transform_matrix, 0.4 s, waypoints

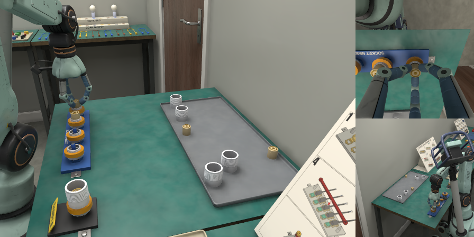R 145 210 65, 1 4 -100, 50 87 4, 18, tips 0 -15 145, 15 9 146, -15 10 145. Base. Camera 237 -691 444, 23 86 -46, 97 -26 0
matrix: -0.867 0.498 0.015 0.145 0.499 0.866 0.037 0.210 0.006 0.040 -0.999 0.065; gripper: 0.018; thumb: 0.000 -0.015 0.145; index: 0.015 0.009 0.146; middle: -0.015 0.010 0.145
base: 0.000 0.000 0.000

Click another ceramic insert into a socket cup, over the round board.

matrix: -0.867 0.498 0.014 0.145 0.498 0.866 0.035 0.210 0.005 0.037 -0.999 0.055; gripper: 0.003; thumb: 0.000 0.005 0.134; index: -0.013 -0.007 0.126; middle: 0.011 -0.006 0.127
